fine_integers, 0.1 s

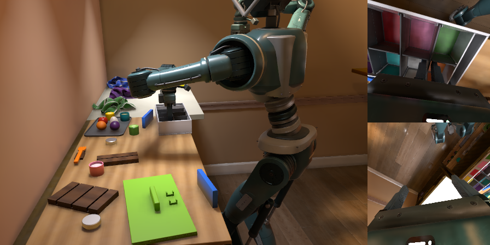R 296 -293 1160, 0 0 -100, 0 100 0, 110. L 421 113 896, 0 0 -100, -69 72 0, 13. Base. Camera -430 1154 1332, 57 -76 -32, -81 -59 -2
29567,-29312,116014,3,31412,8,11000,42091,11278,89620,-11643,29141,15,1276,0,0,0

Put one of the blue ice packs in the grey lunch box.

29575,-29311,116006,3,31412,8,11000,42093,11276,90649,-11648,29135,21,1276,-3,-3,1
